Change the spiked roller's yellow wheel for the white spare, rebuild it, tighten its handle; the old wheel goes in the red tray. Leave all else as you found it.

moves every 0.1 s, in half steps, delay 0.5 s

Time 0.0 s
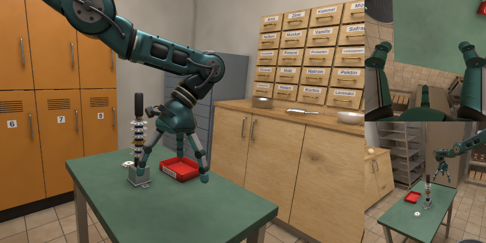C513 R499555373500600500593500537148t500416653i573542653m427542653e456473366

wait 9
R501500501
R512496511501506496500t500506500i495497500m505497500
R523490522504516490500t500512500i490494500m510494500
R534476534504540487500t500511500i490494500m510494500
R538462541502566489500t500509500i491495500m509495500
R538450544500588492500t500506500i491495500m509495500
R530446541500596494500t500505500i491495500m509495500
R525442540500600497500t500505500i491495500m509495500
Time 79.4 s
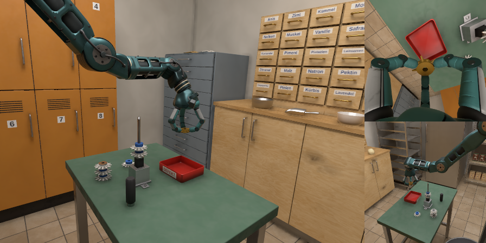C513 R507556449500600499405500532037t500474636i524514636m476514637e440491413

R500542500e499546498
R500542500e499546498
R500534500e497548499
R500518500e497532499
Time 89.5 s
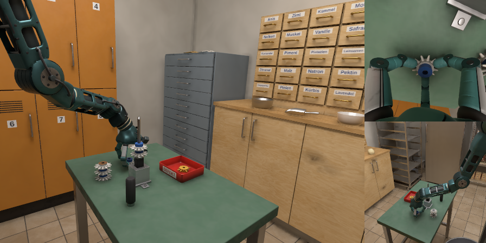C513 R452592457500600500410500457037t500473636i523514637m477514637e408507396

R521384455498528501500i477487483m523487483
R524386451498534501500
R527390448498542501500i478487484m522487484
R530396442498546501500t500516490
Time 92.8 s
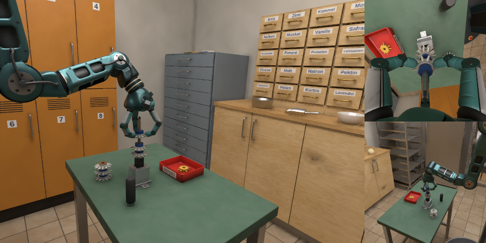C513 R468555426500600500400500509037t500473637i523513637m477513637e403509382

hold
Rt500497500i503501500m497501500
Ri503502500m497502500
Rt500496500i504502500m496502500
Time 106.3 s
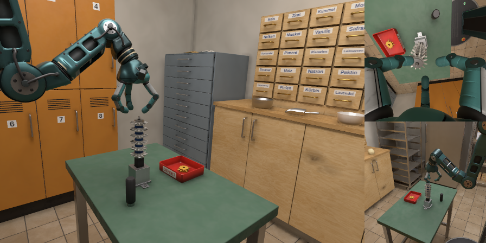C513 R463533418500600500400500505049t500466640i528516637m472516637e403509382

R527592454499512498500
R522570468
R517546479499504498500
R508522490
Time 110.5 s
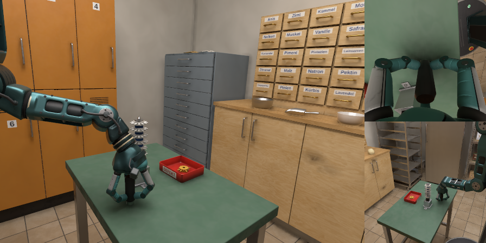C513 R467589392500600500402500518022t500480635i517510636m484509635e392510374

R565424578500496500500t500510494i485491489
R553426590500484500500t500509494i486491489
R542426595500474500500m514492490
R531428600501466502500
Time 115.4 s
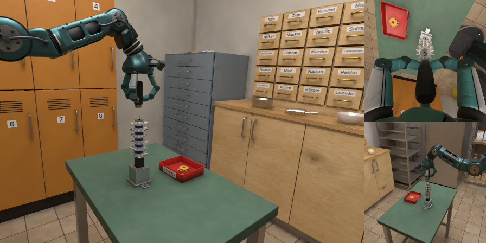C513 R467525426500600500411500455022t500480635i517510636m484509636e402486378

R502532496
R501530497
R499524498
R500516500499504498500
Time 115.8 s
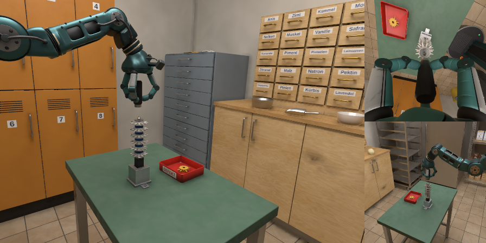C513 R467525426500600500411500455022t500480635i517510636m484509636e403486378

R500508500499520498500
R500504500500540500500
R498504501500564500500
R498504501500584500500
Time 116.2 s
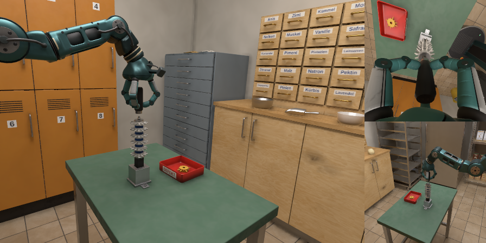C513 R467531425500600500411500455022t500480635i517510636m484509636e402487377

R498504501500594500500
R500504500500598500500
R499504498499598498500t500510494i486491489m514491489
R499504498499594498500i486490489m514491489
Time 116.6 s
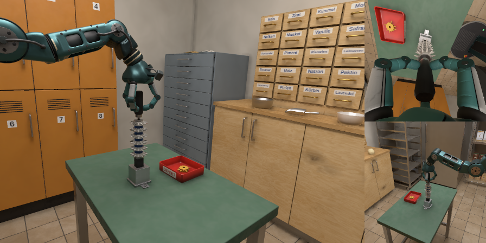C513 R467533425500600500405500468022t500480635i516509635m484509635e401487378

R499504498497578499500i486490489m514491489
R499504498498558501500t500508495i489492492m511493492
R499504498498532501500t500503499i496497498m504497498
R499504498500510500500t500499500i500500501m500500501
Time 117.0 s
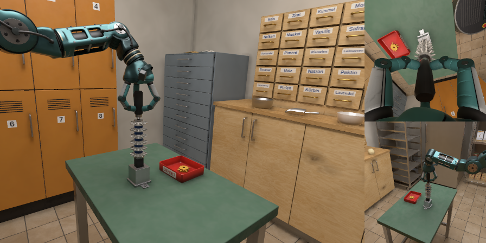C513 R467533426499600501404499529022t500480635i516509635m484509635e403480385

R497504499503482505500t500498500i501501500m499501500
R497504499508458509500t500498500i502501500m498501500
R499504498512430516500t500498500i502501500m498501500
R499500498513408520500t500495500i505503500m495503500
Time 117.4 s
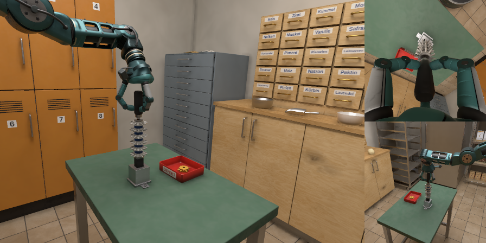C513 R467533426500600500434500575022t500480635i516509635m484509635e409467392

R500498500510398524500t500494500m494503500
R501498502507400526500t500500501i500500501m500500501
R503498501502418522500t500504501
R502498499501440516500t500497500i499499501m502499500
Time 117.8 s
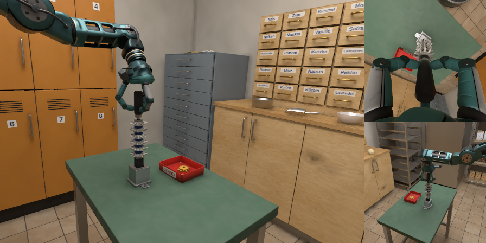C513 R467533426497600503428496570026t500478636i517510635m482510636e409470390

R500500500500466507500t500501500i497498501m504498500
R500498500501486502500t500505500i497498500
Rt500506500m503498500
R499500498t500505500
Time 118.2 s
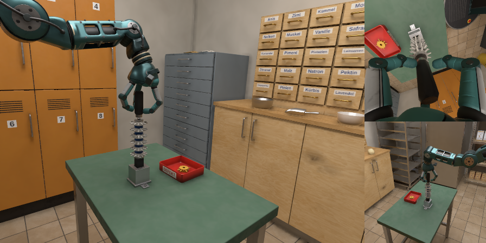C513 R466533426478597501403478509036t500473636i521512635m477513636e411474384

Rt500505496i491495494m509495494
Rt500512492i482490487m517490487
R500502500498504501500t500514490i480489484m519489484
R500502500500526500500t500513492i483490487m516491488
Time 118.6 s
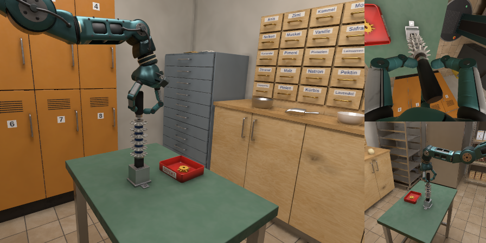C513 R466533426472596494406471481028t500475636i518511637m481511637e414470385

R497506499500552500500t500511493i485491489m514492490
R496506498501586502500t500509494i487492491m512493491
R496506500499610503500t500508495i488493492m511494492
R498506501499622503500i489494493m510494493
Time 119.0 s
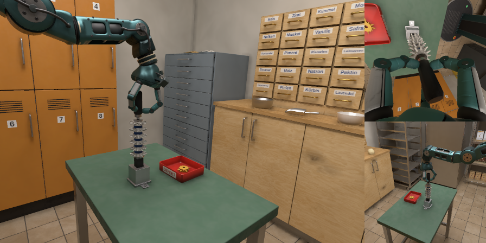C513 R466533425472596494406471481024t500478636i517510636m483510636e414470384

R498506501499626503500t500507496m510494494
R498506501499626503500i490494493
R500506500498626501500
R498506501499626503500
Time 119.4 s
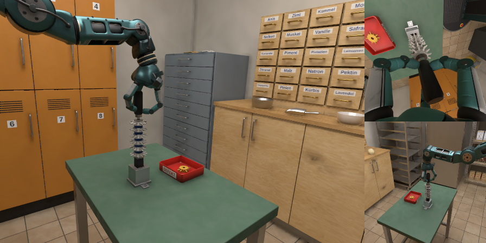C513 R466533426472596505405472514023t500478636i516509636m484509635e414470385

R500504500501626502500t500508496i489493493m511494493
R500504500501626502500
R500504500501626502500t500509495i488493492m512493492
R499506498501626502500
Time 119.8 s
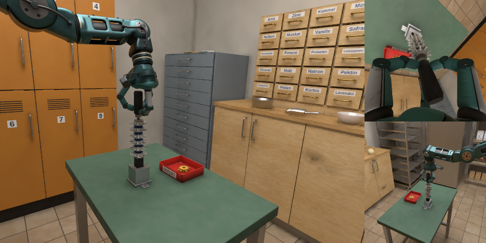C513 R467533427485596525450471581024t500478635i516509635m484509635e415468385

R501504497501626502500m511493492
R502504499501624502500
R500504500503626501500
R500504500503626501500
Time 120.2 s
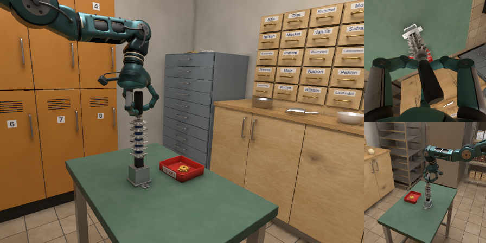C513 R468533427511595528532470590024t500478635i516509635m484509635e416466386

R499504498503626501500
R500504500502626499500
R500504500502626499500
R500504500502626499500
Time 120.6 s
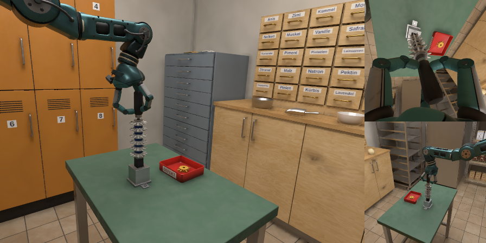C513 R468533426528596509590471532024t500478635i516509635m484509635e416465386

R500504500502626499500
R500504500501626497500
R499504498499622498500
R498504501499600498500
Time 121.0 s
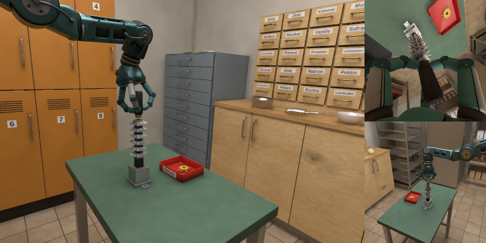C513 R468533425525596484581470450024t500478635i516509635m484509635e416466385

R498504501501574497500t500507497i491494495m509495495
R500504500501542497500t500502499i497498498m503498498
R499504498500514500500t500499500i500500501m499500500
R499504498498482501500i501500500
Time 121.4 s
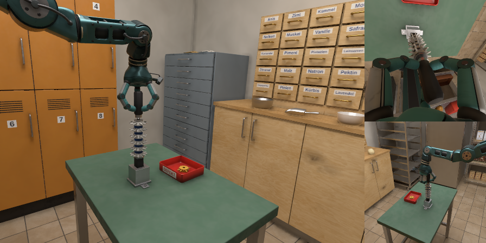C513 R467533424503596471512471405024t500478635i516509635m484509635e415468384

R500504500498452501500t500498500i501501500m499501500
R500504500497420499500t500497500i502501500m498501500
R500502500500398500500t500495500i505503500m495503500
R501500502500388500500t500495500i506503500m495503500
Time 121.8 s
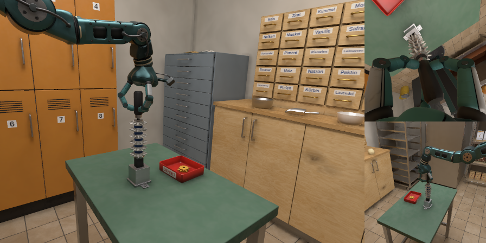C513 R467533425488596474461471413024t500478635i517510635m483510635e414470384

R503498501500386500500t500498501m496502501
R501498502500384500500t500501501
R501500502501384502500i500500501
R501500502499384503500
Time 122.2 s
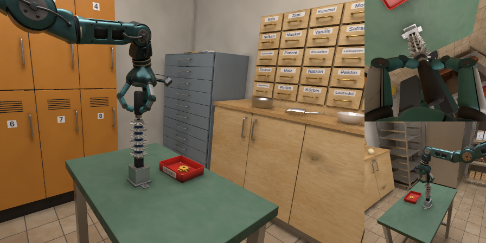C513 R467534424496595470488470405028t500475635i519511636m482511636e415469384

R503500501498386501500
R501500502500386500500
R499500503500386500500
R499498503500384500500
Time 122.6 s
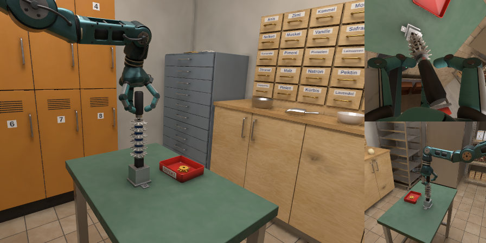C513 R468534425519595477561470426039t500471636i524514636m477513636e415468385

R499498503498384501500
R498500501498386501500
R497500502500386500500
R497502502500384500500
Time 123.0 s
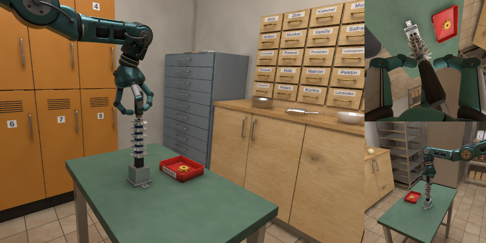C513 R468534425530596498595470494038t500473636i524514637m477513636e416466385

R498500501498384501500
R498498501498384501500
R498500501500386500500
R497502499500386500500
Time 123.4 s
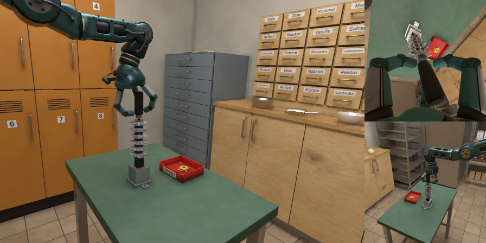C513 R468534426521596520569471566037t500473636i523514637m477513636e416465386

R497500499500386500500
R497500499500384500500
R497500499500384500500
R499500498499386498500
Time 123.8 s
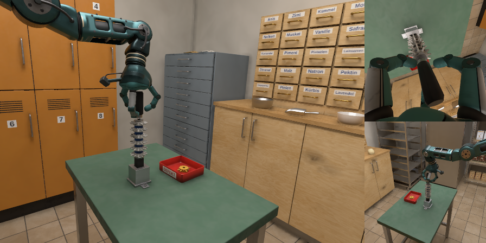C513 R467534427499596529499471596037t500473636i523514637m477513636e416466386

R499500498500390500500t500503500i497498500m502499500
R501500497500408500500t500502499i496498498m503498498
R501500497500432500500t500508496i489494493m511494494
R500500500502462499500t500514492i481489487m519489487
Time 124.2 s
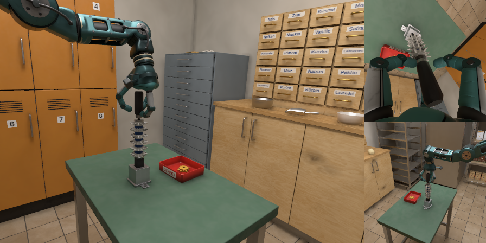C513 R466534426478595520429470564037t500473636i523514637m477513636e415468386

R500500500t500520487i476486480m524486480
R499500498500498500500t500520487m522487481
hold
hold
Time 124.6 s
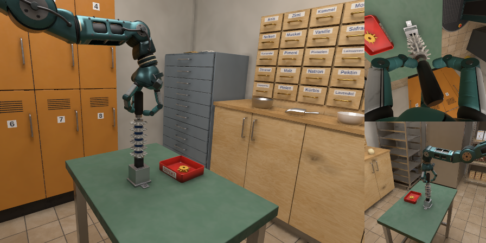C513 R466534426470595499405470497034t500474636i521512637m478513636e414469385

Rt500518487i479488482m521488482
R497500499499504503500t500516489i482489485m519489485
R497500499499526503500t500515490i483490487m517490487
R497500499499552503500t500514491i484491488m516491488
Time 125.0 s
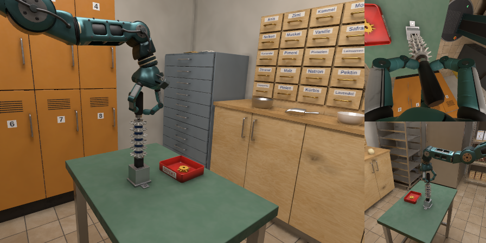C513 R466534425472596494406472481024t500478635i516509633m483510633e414470384

R497500499499586503500t500513492i485491489m515491489
R497500499499610503500i486492490m514492490
R497500499500622500500t500512492
R498500501500624500500i487492490
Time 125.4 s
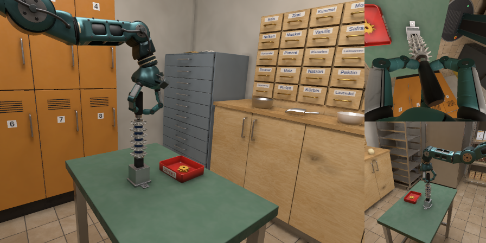C513 R466534426472596495406472483024t500478635i516509634m483510634e414470384

R499500503501624502500
R499500503501624502500m513492490
R501500502501624502500
R501500502501624502500i487492490m514492490
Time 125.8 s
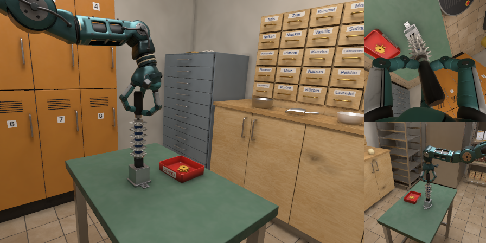C513 R466534426474596513415471543024t500478635i516509634m483510634e414469385

R503500501501624502500i486492490
R503500501503626501500
R502500499502626499500
R502500499502624499500
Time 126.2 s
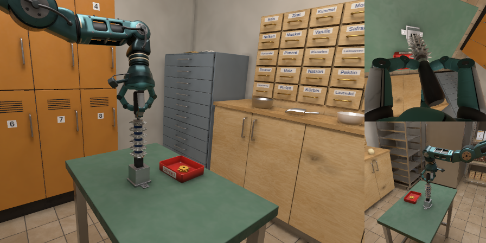C513 R467534427495596528480471594024t500478635i516509634m483510634e415468386

R503500498502624499500
R503500498502624499500
R503500498502626499500
R502500499502626499500
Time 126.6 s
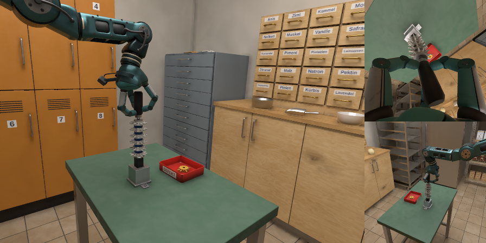C513 R468534427519596522560471574024t500478635i516509634m483510634e416465386

R501500497502626499500
R501500497502624499500
R501500497502624499500
R499500498499624498500
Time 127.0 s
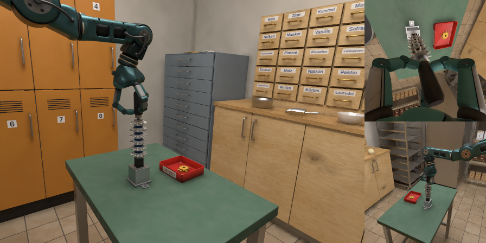C513 R468534426529596499596471501024t500478635i516509634m483510634e416465386

R499500498499626498500
R497500499499620498500i487491490
R497500499499600498500
R497500499499572498500t500509494i490493493m510493492
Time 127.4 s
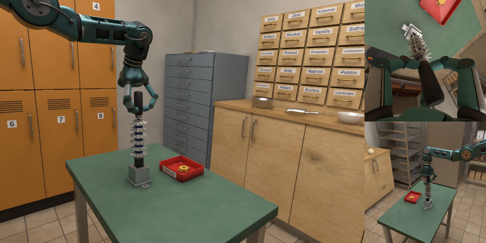C513 R468534425518596477560471426024t500478635i516509634m483510634e416467385

R497500499499542498500t500503498i496497498m504497498
R497500499500512500500t500499500i500500501m500500501
R497500499500480500500t500499500i501500500m499501500
R499500498498452501500t500498500i501501500m499501500
